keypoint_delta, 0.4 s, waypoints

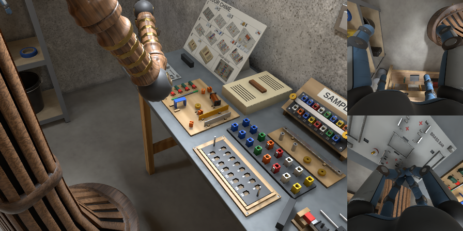R -120 747 1156, 0 100 0, 32 0 -95, 7, tips 0 -13 175, 14 -2 176, 1 13 175, -15 1 176. L -839 512 1306, 0 100 0, 98 0 -21, 195, tips 0 110 179, 110 0 179, 0 -110 179, -110 0 179. Base. Camera 788, 0 66 75, 100 0 0

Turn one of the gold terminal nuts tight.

R500500500492500521508500479t500489504i511503503m499512503r490499503 L500500500500500500500499499 B500500500
